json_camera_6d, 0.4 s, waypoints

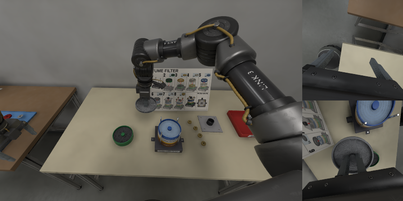R -28 12 656, 0 73 69, -4 69 -73, 20. L -563 196 528, 0 72 70, 5 -69 72, 110. Base. Camera 1520, 0 -72 -69
{"right": {"position": [-0.028, 0.012, 0.656], "rotation": [0.999, 0.024, -0.027, -0.036, 0.687, -0.725], "gripper": 0.020}, "left": {"position": [-0.563, 0.196, 0.528], "rotation": [-0.999, -0.036, 0.031, 0.047, -0.695, 0.718], "gripper": 0.110}, "base": [0.000, 0.000, 0.000]}

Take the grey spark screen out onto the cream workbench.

{"right": {"position": [-0.063, 0.087, 0.771], "rotation": [0.999, 0.025, -0.025, -0.036, 0.694, -0.719], "gripper": 0.010}, "left": {"position": [-0.563, 0.196, 0.528], "rotation": [-0.999, -0.035, 0.031, 0.047, -0.694, 0.718], "gripper": 0.110}, "base": [0.000, 0.000, 0.000]}
